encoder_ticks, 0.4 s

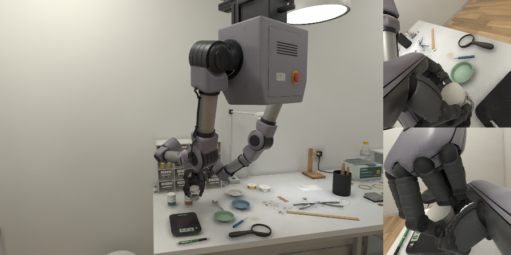R joints 13 -5 39 -116 77 120, 349 46 864, -61 56 -56, 64 76 7, 38, tips 13 19 124, 23 71 125, 5 74 126, -12 42 56, -28 39 51. L joints 11 -8 74 -160 111 52, 353 43 898, -2 1 -100, 70 71 -1, 35, tips 19 -23 124, 23 -75 126, 5 -71 125, -12 -43 55, -28 -40 51. Torso joints 623. Base. Camera -511 743 1332, 77 -62 -13, -63 -78 -3
2199,1994,2492,728,2924,3408,38,13,19,124,23,71,125,5,74,126,-12,42,56,-28,39,51,2176,1958,2892,228,3313,2642,35,19,-23,124,23,-75,126,5,-71,125,-12,-43,55,-28,-40,51,623,0,0,2048

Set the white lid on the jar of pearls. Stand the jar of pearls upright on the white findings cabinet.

2196,1994,2502,726,2928,3408,23,18,54,113,22,54,120,5,55,119,-12,42,56,-27,39,51,2176,1957,2895,226,3319,2640,23,19,-21,124,23,-76,126,5,-72,125,-12,-43,55,-28,-41,51,623,0,0,2048
